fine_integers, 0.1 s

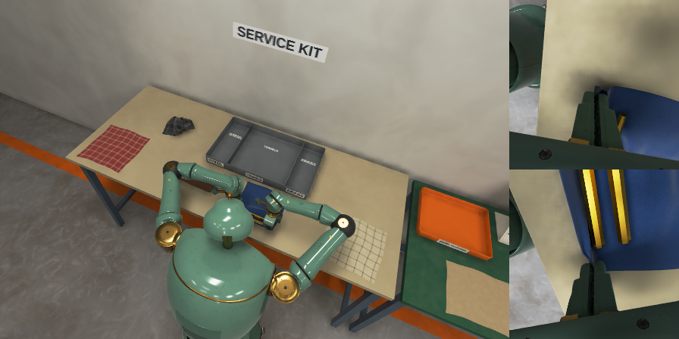R 418 -93 35, -9 -1 -100, 100 -3 -9, 3. L 423 107 36, -6 1 -100, 100 -3 -6, 3. Base. Camera -241 -193 1287, 59 18 -78, 37 -93 7
41795,-9259,3482,-22123,-21493,1009,284,42261,10700,3630,-22230,-21521,631,315,0,0,0

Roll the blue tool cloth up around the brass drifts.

42661,-9288,3916,-21750,-21133,1786,573,43113,10675,3968,-21946,-21240,1322,595,-2,7,2
